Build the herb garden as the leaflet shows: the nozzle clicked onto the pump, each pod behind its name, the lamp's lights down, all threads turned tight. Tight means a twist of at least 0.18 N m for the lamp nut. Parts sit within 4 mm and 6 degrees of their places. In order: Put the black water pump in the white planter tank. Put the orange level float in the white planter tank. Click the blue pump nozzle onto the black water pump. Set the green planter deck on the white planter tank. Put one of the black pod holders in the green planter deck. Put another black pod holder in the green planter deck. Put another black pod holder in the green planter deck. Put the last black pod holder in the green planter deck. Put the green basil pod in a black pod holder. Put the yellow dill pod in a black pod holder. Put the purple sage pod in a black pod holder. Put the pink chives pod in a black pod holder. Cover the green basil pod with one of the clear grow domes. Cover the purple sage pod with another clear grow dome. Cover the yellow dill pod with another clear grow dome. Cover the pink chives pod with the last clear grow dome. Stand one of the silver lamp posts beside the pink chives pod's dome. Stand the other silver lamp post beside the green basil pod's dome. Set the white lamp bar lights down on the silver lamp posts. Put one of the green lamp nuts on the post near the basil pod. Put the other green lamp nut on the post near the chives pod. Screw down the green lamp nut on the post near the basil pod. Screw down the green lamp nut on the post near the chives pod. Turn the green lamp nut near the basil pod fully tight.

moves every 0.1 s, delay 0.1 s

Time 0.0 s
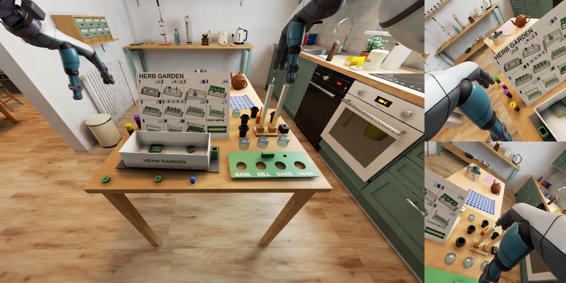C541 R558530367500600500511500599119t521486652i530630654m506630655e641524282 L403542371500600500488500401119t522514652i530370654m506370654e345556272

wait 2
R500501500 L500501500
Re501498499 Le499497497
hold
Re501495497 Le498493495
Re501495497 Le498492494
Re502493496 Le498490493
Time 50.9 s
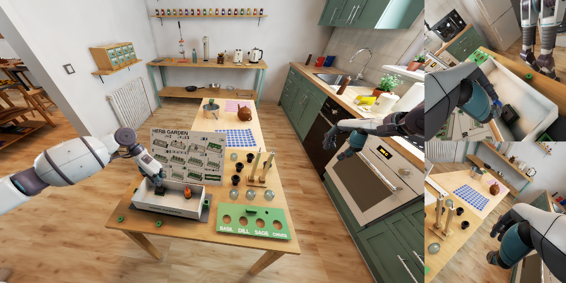C541 R619593344500600500493500600035t521530653i534585655m509586654e674543215 L434652350500600500409500542003t521458653i524426655m509445579e351589274

L500508499
hold
hold
hold
L501502501
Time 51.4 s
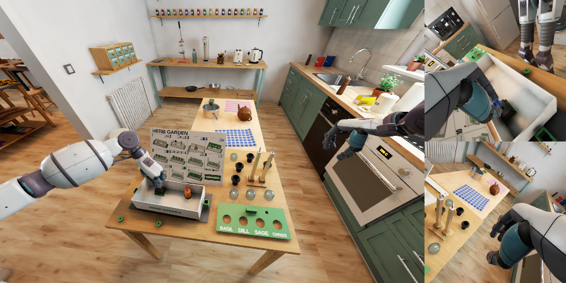C541 R619593344500600500493500600035t521530653i534585655m509586654e674543216 L434656350499600501409499542003t521458653i524426655m509445579e351590274

L501503501
L501504501
L501505501
L501505500
L500505500
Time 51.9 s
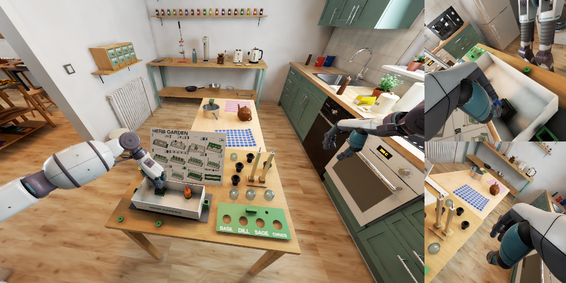C541 R619593344500600500493500600035t521530653i534585655m509586654e674543216 L434658350499600500409499542003t521458653i524426655m509445579e351591274

L500505500
L500505500
L500505500
L500505500
L500505500
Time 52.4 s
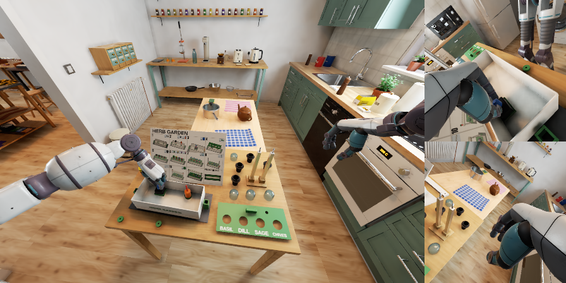C541 R619593344500600500493500600035t521530653i534585655m509586654e674543216 L434660350499600501409499542003t522458652i524426655m509445579e352592274

L500506500
L500507500
L500500500
hold
hold
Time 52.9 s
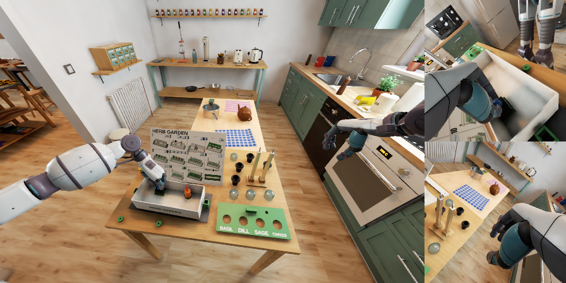C541 R619593344500600500493500600035t521530653i534585655m509586654e674543216 L434660350499600501409499542003t522458652i524425655m509445579e352592274

hold
hold
hold
L499502500t502489498i501511497
L499503500t501496499i501505499
Lt500501500i501500500
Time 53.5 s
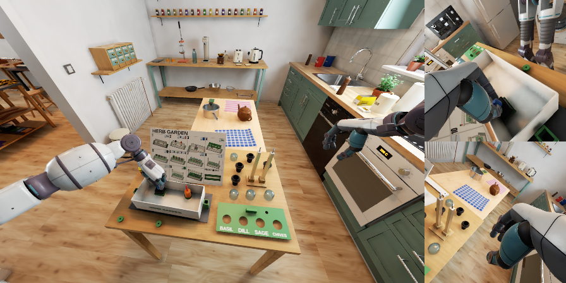C541 R619593344500600500493500600035t521530653i534585655m509586654e674543216 L434660351499600501409499542003t522458653i524425655m509445579e352592274

Li500499500
Lt500501500
L500501500i499499500
Lt500502500i500498500
L500499500
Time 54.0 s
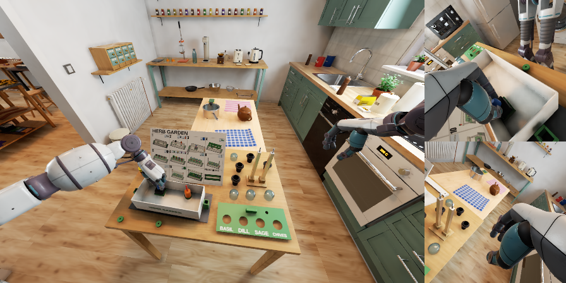C541 R619593344500600500493500600035t521530653i534585655m509586654e674543216 L434661350499600501409499542006t521460653i524423655m509445579e352592274

L500494500t500502500i500498500m500500501
L500488500t500502500m500501507
L499485500t500502500i499498500m500502509
L499486499m500500509
Lm500500506
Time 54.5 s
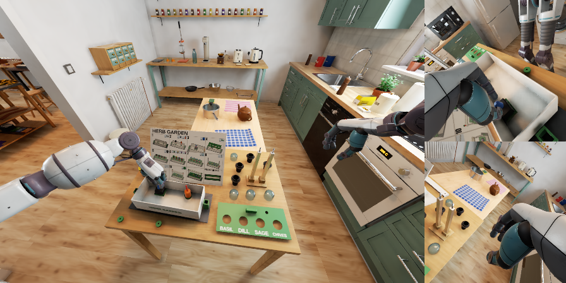C541 R619593344500600500493500600035t521530653i534585655m509586654e674543216 L434656350499600501409499542010t521463653i523420655m509447587e351591274

L500497500m500500503
Lm500500503
hold
hold
hold
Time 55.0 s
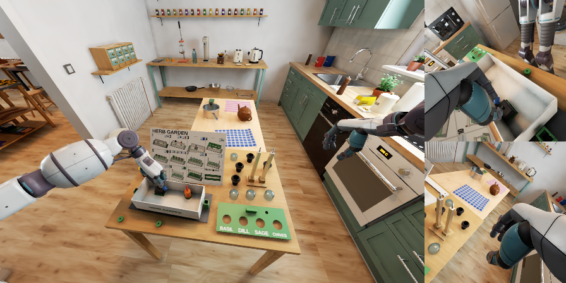C541 R619593344500600500493500600035t521530653i534585655m509586654e674543216 L434655350499600501409499542010t521463653i523419655m509446592e351590274

hold
Lt500499501i500503500
Lt500497501i501506500
Lt501496500i501506500
Lt500494500i501506500
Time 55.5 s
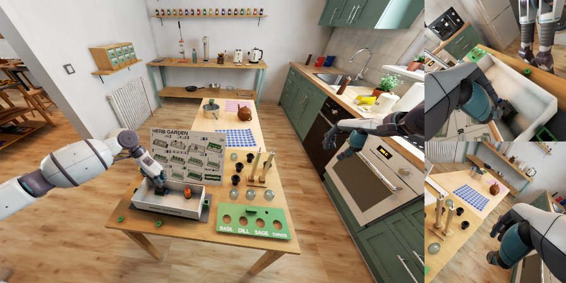C541 R619593344500600500493500600035t521530653i534585655m509586654e674543216 L434655350499600501409499542006t521461654i524425655m509446593e351590274

Lt500495500i501506500
Lt500495500i501506500
Lt500495500i501506500
Lt500495500i500505500
Lt500495500
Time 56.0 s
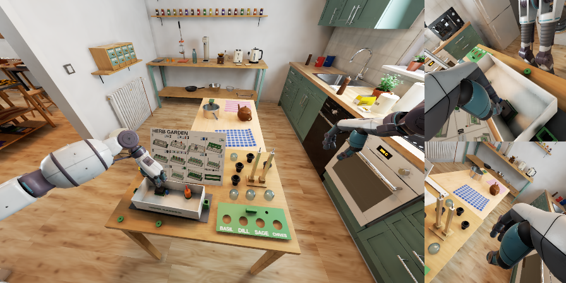C541 R619593344500600500493500600035t521530653i534585655m509586654e674543216 L434655350499600501409499542000t522454654i525432656m509446593e351590274

Lt500498499i500503499
Lt501486495i503516495m500500498
Lt503473489i505528488m500501496
Lt502481493i504520492
Lt500495499i500503499m500500496
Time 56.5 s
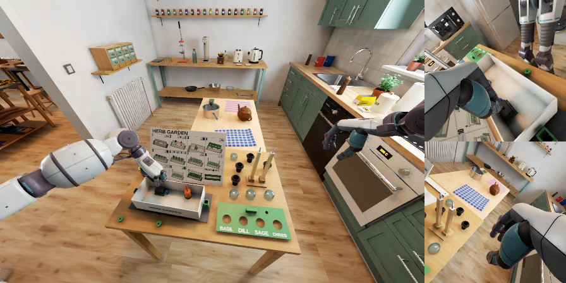C541 R619593344500600500493500600035t521530653i534585655m509586654e674543216 L434655350499600501409499542000t521451653i526437655m509447590e351590274

L500501500t500497499i500500499m500500496
L500505500i500501500m500500496
L500508500i501502499m500499497
L500509500t501498499m500499499
L500509500
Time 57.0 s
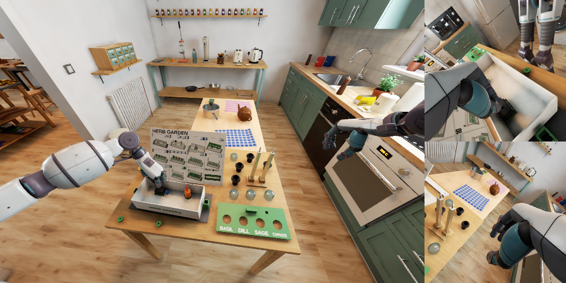C541 R619593344500600500493500600035t521530653i534585655m509586654e674543216 L434657350499600501409499542000t521450653i526434655m509446584e351591274

L500509500m500500501
L500508500t500498499
hold
hold
hold
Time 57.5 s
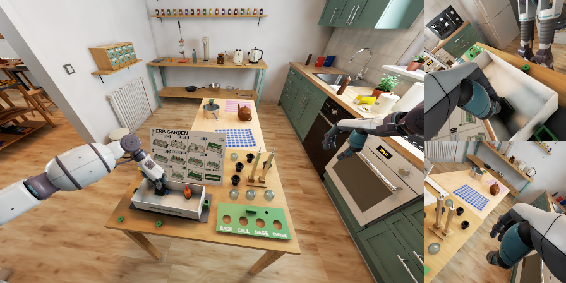C541 R619593344500600500493500600035t521530653i534585655m509586654e674543216 L434660350499600500409499542000t521451652i526434655m509446585e352592274

L500503500
L500505500
L500504500i500504499
Lt501495499i501506498m500500501
Lm500500502
Li501506498m500500503
Lt501495499
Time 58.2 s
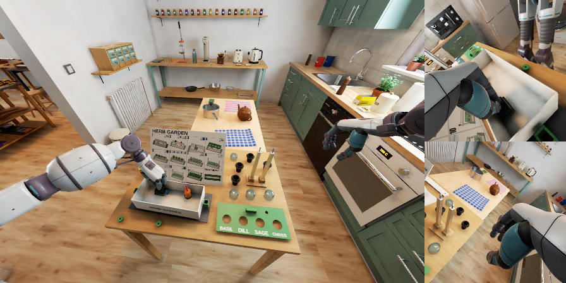C541 R619593344500600500493500600035t521530653i534585655m509586654e674543216 L434661350499600501409499542000t521450652i526436655m509446586e352593274

L500505500t501495499m500500502
L500507500i500506498
Lt501494499i500507498
hold
L499507501
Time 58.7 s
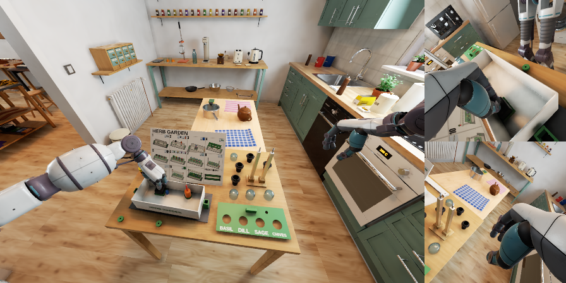C541 R619593344500600500493500600035t521530653i534585655m509586654e674544216 L434661351499600501409499542000t520450653i526437655m509446589e352593274

hold
hold
L499509501
L499510501
L499511501
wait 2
L499507501t502496499i500503499m500500501
L499503501t502507500i499492501m500500502
L499500501t502518500i497479501m500500503
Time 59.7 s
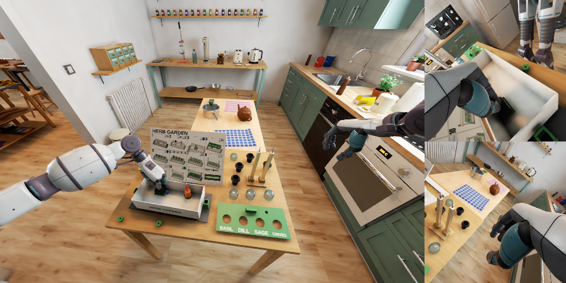C541 R619594344500600500493500600035t521530653i534585655m509586654e674543216 L434661350499600501409499542000t520450653i525437655m509446589e352593274

L499497501t501522500i497478500m500500503
L500492501i498481499
L500490500i499491499
L500491499
L500492500
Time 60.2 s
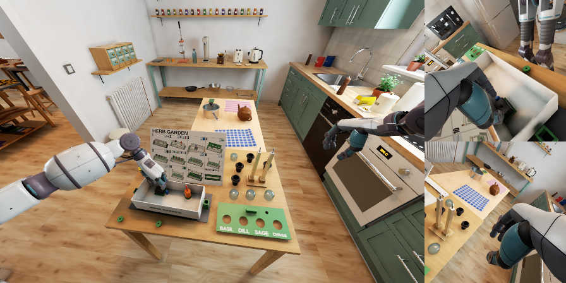C541 R619593344500600500493500600035t521530653i534585655m509586654e674543216 L434658350499600501409499542023t521472653i522412654m509446593e352592274

L500492500
L500491500
L500484500
L500476500
L500471500e495487502
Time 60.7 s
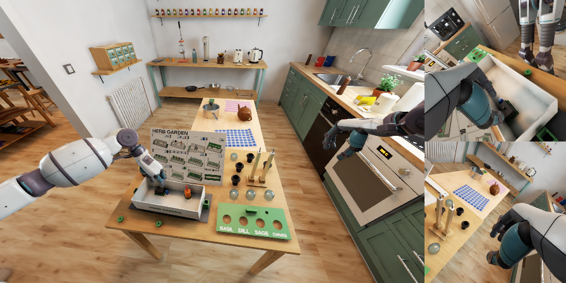C541 R619593344500600500493500600035t521530653i534585655m509586654e674543216 L434651350499600501409499542024t521473653i522411654m509446593e351590274

L500471499e496487503
L500474500e497490502
L500480500
L500489500
hold
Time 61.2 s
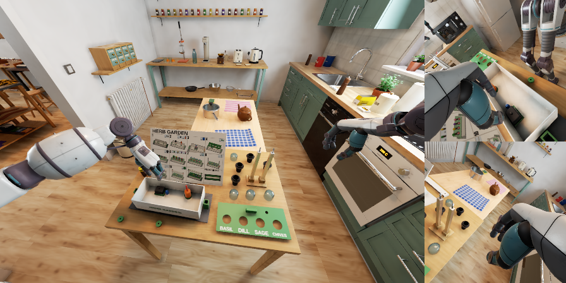C541 R619593344500600500493500600035t521530653i534585655m509586654e674543216 L434638350499600501409499542024t521473653i522411654m509446593e349584275

hold
hold
L502503500502499501500t500496500i500502500
L504505499505499502500t500495500i500503500
L504506498507498502500t500495500i500503500
L505506497508497502500t500496500i500503500
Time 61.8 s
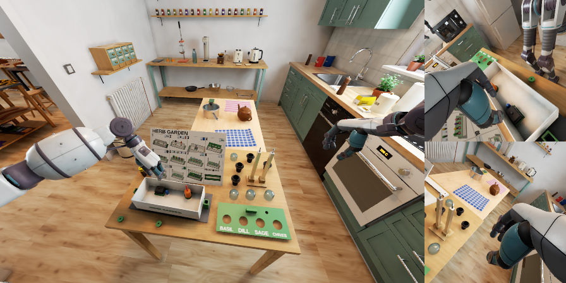C541 R619593344500600500493500600035t521530653i534585655m509586654e674543216 L435639350498600505409496541019t521469653i522413654m509446593e348584273

L505507497508497502500t500497500i500503500
L505508498508498503500t500497500i500503500
L505507499508498503500t500497500i500503500
L505507498507498502500t500497500i500503500
L505507498507498502500t500497500i500503500
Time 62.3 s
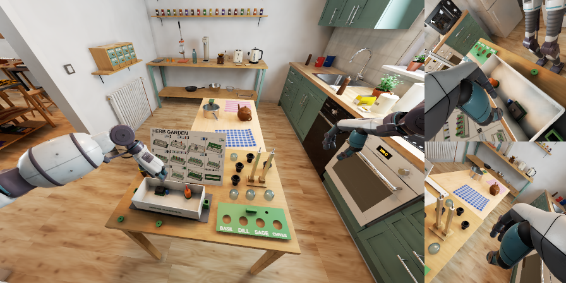C541 R619593344500600500493500600035t521530653i534585655m509586654e674543216 L437643350492598519408485535012t521464653i523418654m509446593e346582270

L505507498508497502500t500497500i500504500
L505507497508497502500t500497500
L505507497508498502500t500497500i501504500
L505507498508498502500t500496500i501504500
L505508498508498502500
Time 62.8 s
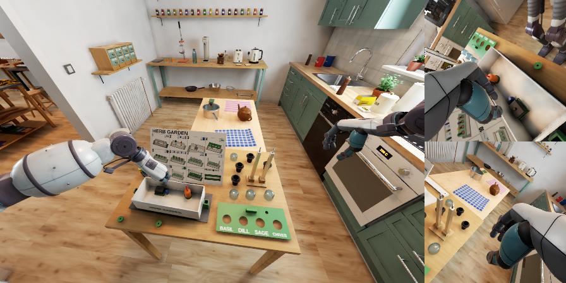C541 R619593344500600500493500600035t521530653i534585655m509586654e674543216 L440646350487594532407477528005t522459653i524423655m509446593e344581266

L505508498507498503500t500496500i500504500
L506507498507498503500t500496500
L506507498508497502500i500504500
L505508498508497502500t499496500i500504500
L505509499508498502500t499496500i500504500
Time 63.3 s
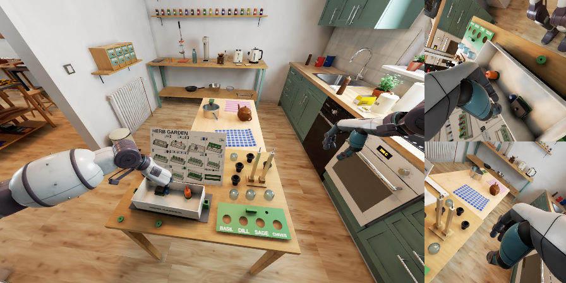C541 R619593344500600500493500600035t521530653i534585655m509586654e674543216 L442650349480588544407469520000t522454653i524429655m509446593e343583264

L506510499507498502500t500496500i501504500
L505511500506498502500t500496500i500504500
L504512500505499502500t500499500i500501500
L502514501503499501500t501494498i501507498m500500498
L501515503502500500500t501493498m500501496
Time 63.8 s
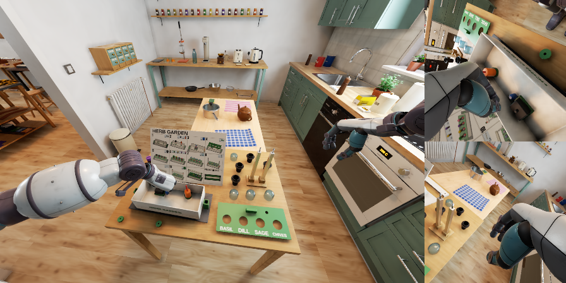C541 R619593344500600500493500600035t521530653i534585655m509586654e674543216 L445656349476581553408464514000t521450653i525432655m509446593e345587263

L501515504501500500500t501495498i501505498
L501513503t500496499i500503499m500500496
L500508501m500500496
L500503500t500497499i501503499m500499497
hold
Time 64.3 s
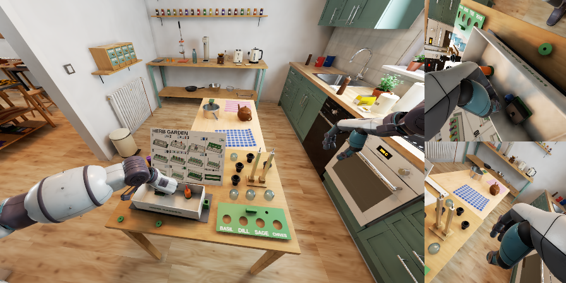C541 R619593344500600500493500600035t521530653i534585655m509586654e674543216 L445662351476581554408463513000t522449653i525433655m509446587e346590263

hold
L500501501
L500503501
L500505501
L500506502
L500506502i500503499
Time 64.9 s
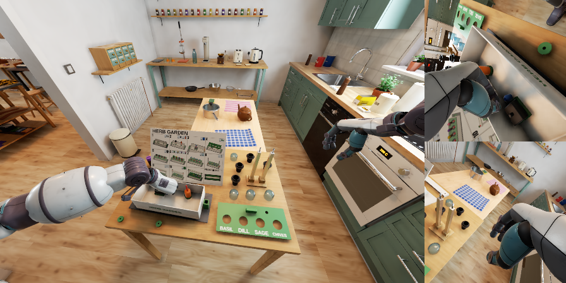C541 R619593344500600500493500600035t521530653i534585655m509586654e674543216 L445663351476581554408463513000t522449653i525433655m509446585e346591263

L500506502
L499506502t500493497i501507498
L499506501t500494497i501506498m500499498
L500506501m500500496
L500506501t499499500i500501500m500500497
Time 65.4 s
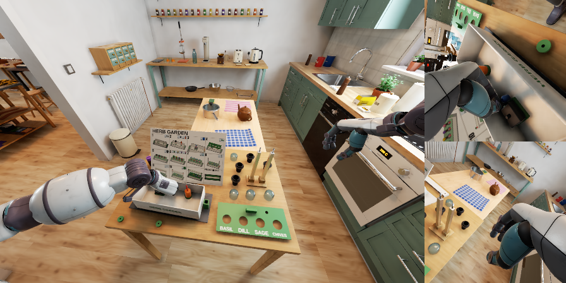C541 R619593344500600500493500600035t521530653i534585655m509586654e674543216 L445666351476581554408463513000t522449652i525434655m509445584e347592263

L500505501t499499500m500500499
L500505501m500500502
L499505500t500494498i502507498m500500503
L499504498t501488495i503512495m500500501
L500503497t501489496i502511496m500499497
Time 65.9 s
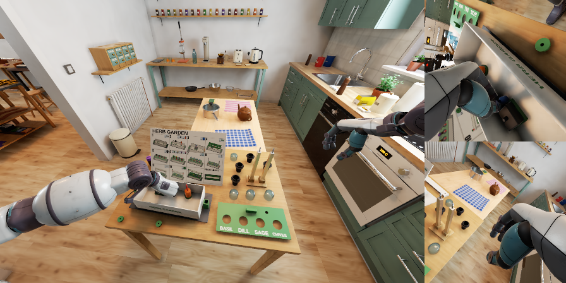C541 R619593344500600500493500600035t521530653i534585655m509586654e674543216 L445668351476581554408463513000t522449653i525433655m509445584e347593263

L500501495t500494498i500506498m500500496
L500500494t500495499i499505498m500500497
L500500494t501493498i500507497m500499498
L501500495t501491498i501509497
L500500495t502489497i502511497
